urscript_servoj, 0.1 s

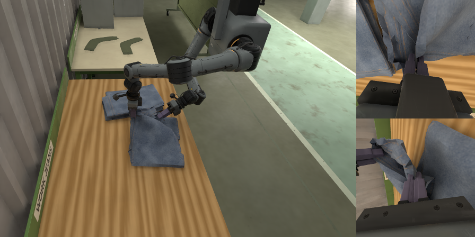R joints 24 7 -102 92 75 -50 -87, 380 95 894, 84 22 -50, -41 -35 -84, 3. L joints 88 21 -113 78 -62 6 -39, 535 116 938, -2 -9 -100, 14 99 -9, 7. Torso joints 518. Base. Camera 592 1172 1810, -22 -74 -64, -97 19 12
servoj([0.4143, 0.1264, -1.7771, 1.6093, 1.3144, -0.8719, -1.5237]) # right
rq_move(246) # right
servoj([1.5345, 0.3620, -1.9773, 1.3657, -1.0836, 0.1132, -0.6884]) # left
rq_move(236) # left
set_torso([0.518])
set_base([0.000, 0.000, 0.0000])

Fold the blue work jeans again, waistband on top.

servoj([0.3131, 0.0874, -1.6852, 1.5891, 1.3389, -0.8505, -1.5581]) # right
rq_move(241) # right
servoj([1.5074, 0.3346, -1.9846, 1.3250, -1.0593, 0.1001, -0.6916]) # left
rq_move(238) # left
